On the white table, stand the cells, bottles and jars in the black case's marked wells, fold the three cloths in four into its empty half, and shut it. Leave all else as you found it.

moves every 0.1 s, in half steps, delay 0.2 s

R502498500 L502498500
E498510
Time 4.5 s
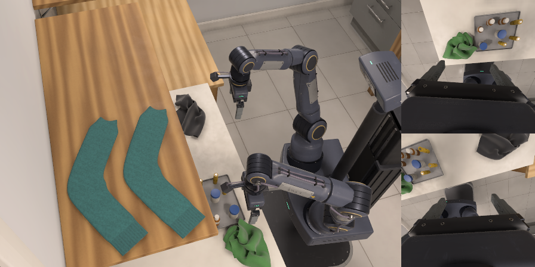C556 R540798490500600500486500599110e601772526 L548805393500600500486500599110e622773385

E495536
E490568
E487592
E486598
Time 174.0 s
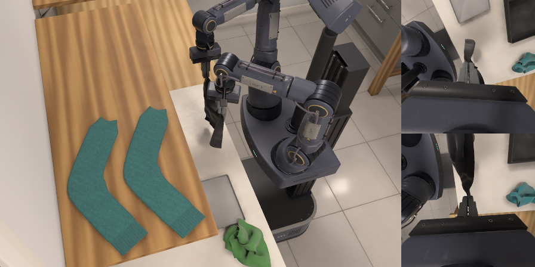C556 R512799526506598483405500468002e569741586 L527797481500600500401500511003e599736448

R502490501506500502500 L504500499500490500500
hold
hold
hold
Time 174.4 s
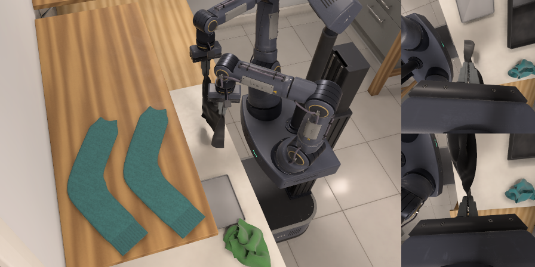C556 R512797527504599487405500468002e569740586 L528797480501600500400501503003e599736448

hold
hold
hold
R503498499
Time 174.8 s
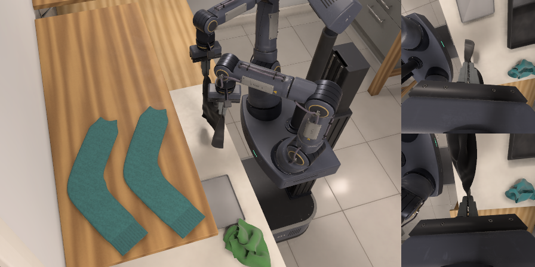C556 R512797527505599487405500468002e569740586 L528797480501600500400501503003e599736448

hold
hold
hold
hold
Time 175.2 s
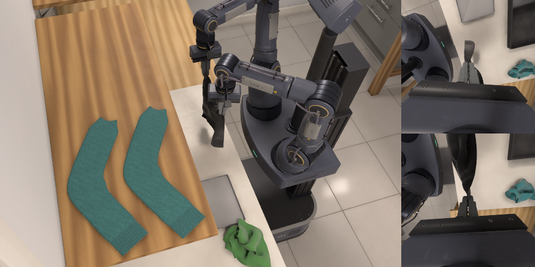C556 R512797526505599487405500468002e569740586 L528797480501600500400501503003e599736448

hold
hold
R501498503 L503500499
R500496506 L503500497
R499496508 L503502497
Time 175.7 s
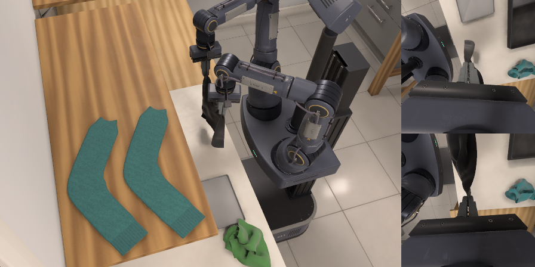C556 R512797527505599487405500468002e569740586 L528797480501600500400501503003e599736448

R500496506 L504502495
R500496506
R500494506 L506500496
R499494508 L506502496
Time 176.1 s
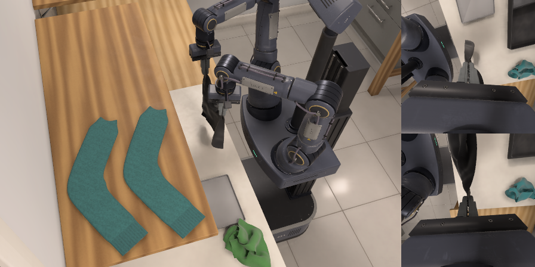C556 R512796528505599487405500468002e569741586 L528798480501600500400501503003e599736448

R500496506
R502496507 L503500497
R502496507 L504500495
R499496508 L504502495
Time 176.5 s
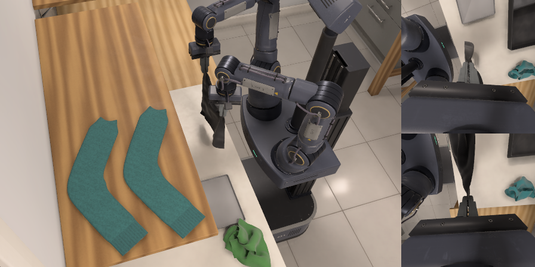C556 R511796530505599487405500468002e570741587 L528798479501600500400501503003e600736447

R499496508 L502502494
R500496506
R500494506 L503500497
R500494506 L506500496
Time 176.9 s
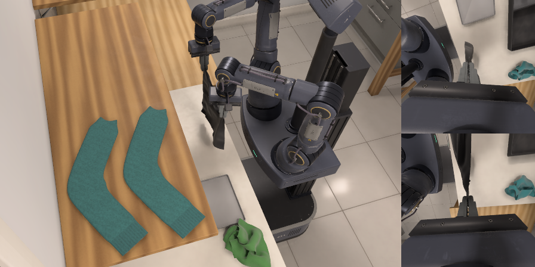C556 R511795531505599487405500468002e570741587 L529799478501600500400501503003e600736447

R500496506 L504502495
R500496506 L504502495
R500496506
R501496504 L503500497
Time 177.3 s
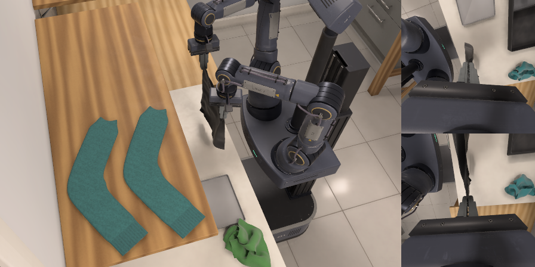C556 R510794533505599487405500468002e570741587 L529799477501600500400501503003e601736446

R501498503
hold
hold
hold
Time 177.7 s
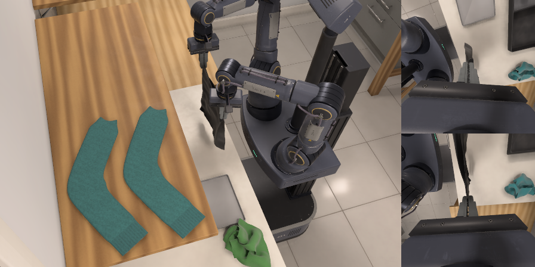C556 R510794533505599487405500468002e570741587 L529799477500600500400500503003e601736446

hold
hold
hold
hold
hold
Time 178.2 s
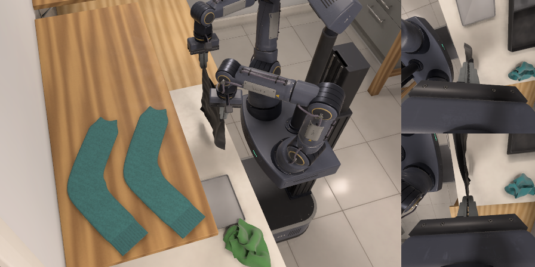C556 R510794533505599487405500468002e570741587 L529799477500600500400500503003e601736446

hold
R504498499 L504498501
R510500501 L509500503500498500500
R517500506502500501500 L518502504499496502500
R527502509 L525502506499496502500
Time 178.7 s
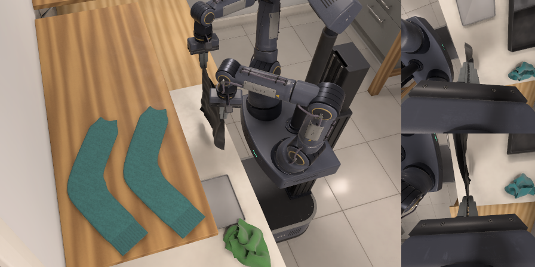C556 R510794533505599487405500468002e571741588 L529799477501600500400501502003e601736446

R534502511502500501500 L534504511500496500500
R542504514501498503500 L542506514500494500500
R547504516504498501500 L547508516500494500500
R554504516504500501500 L555508518500492500500
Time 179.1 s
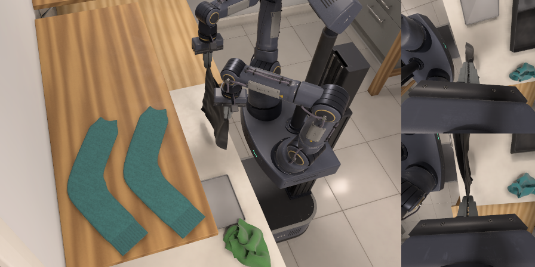C556 R516795536504599488405500468002e575743593 L535800479500600500400500499003e605736443

R556508517 L557512519498492499500
R549516517502500501500 L549520517500492500500
R540528513 L538532513500494500500
R525540508 L525544506
